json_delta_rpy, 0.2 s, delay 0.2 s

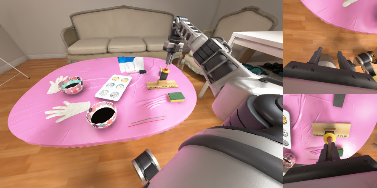R 496 -550 641, 0 14 -99, -27 -95 -13, 11. L 432 338 628, 17 -13 -98, -61 -80 0, 50. Base. Head -36 42. Camera 108 -48 910, 60 -43 -68, -58 -81 0

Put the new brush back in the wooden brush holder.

{"right": {"position": {"x": 4.2, "y": 6.2, "z": -7.2}, "rotation": {"roll": -2.6, "pitch": 1.3, "yaw": 0.0}, "grip": 0.00}}
